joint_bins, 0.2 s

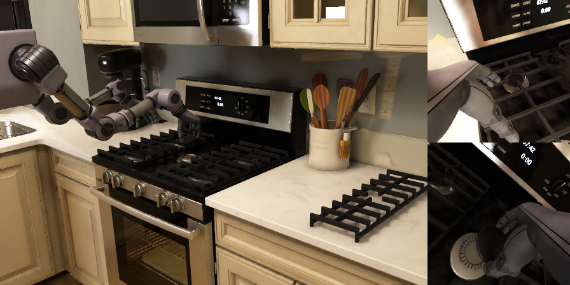R joints 35 -6 73 -6 -70 1, 669 -219 96, 0 0 -100, 100 1 0, 67, tips 15 7 125, 24 90 126, 5 88 125, -12 43 55, -28 40 51. L joints 36 -11 73 10 -69 12, 677 96 114, 0 -44 -90, -100 0 0, 96, tips 15 10 124, 26 -103 125, 5 -103 125, -16 -103 122, -39 -98 105. Torso joints 582. Base. Camera -628 -1743 651, 66 70 -28, 72 -70 -5

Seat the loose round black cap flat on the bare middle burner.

126 127 121 127 138 129 138 128 128 128 128 128 128 128 128 128 128 128 128 128 128 128 128 128 128 128 128 128 255 128 128 128 128 128 128 128 128 128 128 128 128 128 128 128 128 128 128 128
